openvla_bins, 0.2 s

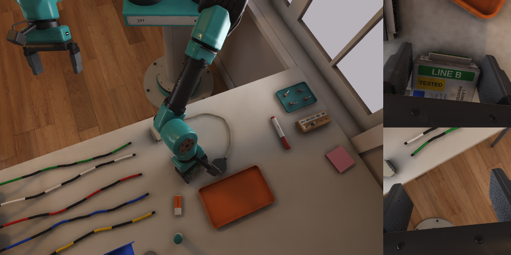R -360 -159 632, 2 87 50, -100 5 -5, 94. L 9 145 803, 23 62 75, -75 60 -27, 77. Camera 821, 4 -37 -93

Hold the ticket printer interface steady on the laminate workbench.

128 128 128 128 128 128 255 128 128 128 128 128 128 100
